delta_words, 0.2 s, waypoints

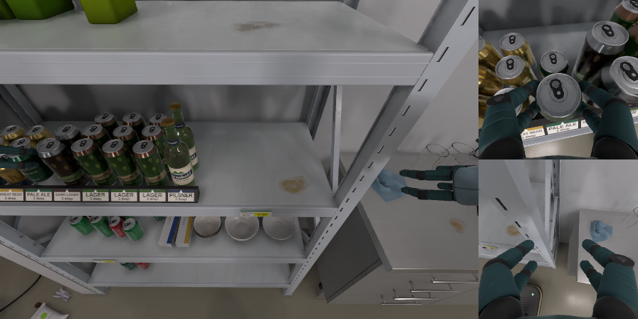R 403 351 287, -9 71 70, 99 0 13, 70, tips 19 -43 131, 19 43 131, -19 43 131, -19 -42 131. L -624 425 432, 14 72 68, 98 -1 -18, 54, tips 18 36 131, 19 -35 131, -19 -36 131, -19 36 131. Base. Head 0 45. Camera 557, 0 71 70, 100 0 0

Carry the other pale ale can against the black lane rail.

R right 1 near 2 tipaway 0t500499500i500500500r500500500 L right 1 down 15 away 6 tipleft 1 close 15t500488498i500522495m500521496r500477495 B500500500 E500500
